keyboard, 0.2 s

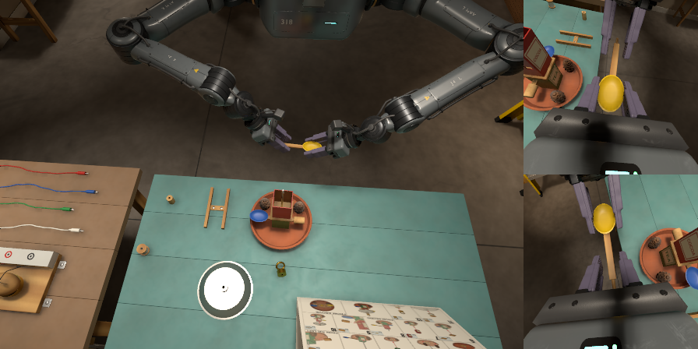R 51 802 546, 64 76 -10, -15 0 -99, 32. L 129 811 534, -80 58 12, 14 0 99, 40. Base. Camera 995, -2 88 48, 100 3 0

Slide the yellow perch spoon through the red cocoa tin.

R> a20 r18 w2 e1 L> x7
